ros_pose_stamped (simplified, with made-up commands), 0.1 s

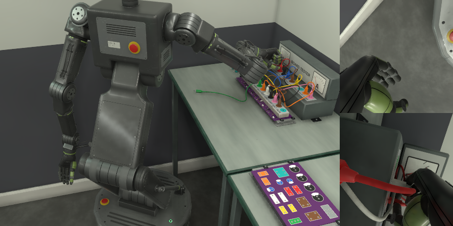R 465 -565 901, -26 -86 -45, 94 -32 8, 0, tips 14 36 107, 18 57 110, 7 45 63, -10 43 56, -22 42 51. L -162 304 438, -69 -32 -65, -40 -58 71, 36, tips 15 -21 124, 21 -72 126, 4 -73 125, -12 -73 122, -27 -75 109. Base. Camera -1161 -594 1668, 78 29 -55, 35 -94 -1
right_pose: {position: {x: 0.4650, y: -0.5651, z: 0.9011}, orientation: {x: 0.705, y: 0.478, z: -0.406, w: 0.331}}
right_gripper: {position: 0.0000}
right_thumb: {thumb_x: 0.0141, thumb_y: 0.0359, thumb_z: 0.1068}
right_index: {index_x: 0.0182, index_y: 0.0565, index_z: 0.1101}
right_middle: {middle_x: 0.0065, middle_y: 0.0450, middle_z: 0.0633}
right_ring: {ring_x: -0.0098, ring_y: 0.0427, ring_z: 0.0557}
right_little: {little_x: -0.0219, little_y: 0.0419, little_z: 0.0508}
left_pose: {position: {x: -0.1619, y: 0.3040, z: 0.4382}, orientation: {x: 0.843, y: -0.340, z: -0.284, w: 0.304}}
left_gripper: {position: 0.0361}
left_thumb: {thumb_x: 0.0153, thumb_y: -0.0213, thumb_z: 0.1245}
left_index: {index_x: 0.0210, index_y: -0.0723, index_z: 0.1256}
left_middle: {middle_x: 0.0041, middle_y: -0.0725, middle_z: 0.1252}
left_ring: {ring_x: -0.0124, ring_y: -0.0730, ring_z: 0.1217}
left_little: {little_x: -0.0272, little_y: -0.0754, little_z: 0.1092}
base: {forward: 0.0000, left: 0.0000, turn_left: 0.000}

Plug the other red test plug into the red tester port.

right_pose: {position: {x: 0.4616, y: -0.5607, z: 0.8858}, orientation: {x: 0.706, y: 0.479, z: -0.399, w: 0.335}}
right_thumb: {thumb_x: 0.0213, thumb_y: 0.0619, thumb_z: 0.0879}
right_index: {index_x: 0.0254, index_y: 0.0298, index_z: 0.0875}
right_middle: {middle_x: 0.0064, middle_y: 0.0448, middle_z: 0.0629}
right_ring: {ring_x: -0.0100, ring_y: 0.0426, ring_z: 0.0558}
right_little: {little_x: -0.0215, little_y: 0.0417, little_z: 0.0510}
left_pose: {position: {x: -0.1615, y: 0.3038, z: 0.4385}, orientation: {x: 0.843, y: -0.340, z: -0.285, w: 0.305}}
left_gripper: {position: 0.0366}
left_thumb: {thumb_x: 0.0154, thumb_y: -0.0211, thumb_z: 0.1245}
left_index: {index_x: 0.0210, index_y: -0.0724, index_z: 0.1257}
left_middle: {middle_x: 0.0041, middle_y: -0.0732, middle_z: 0.1252}
left_ring: {ring_x: -0.0125, ring_y: -0.0729, ring_z: 0.1217}
left_little: {little_x: -0.0272, little_y: -0.0760, little_z: 0.1095}
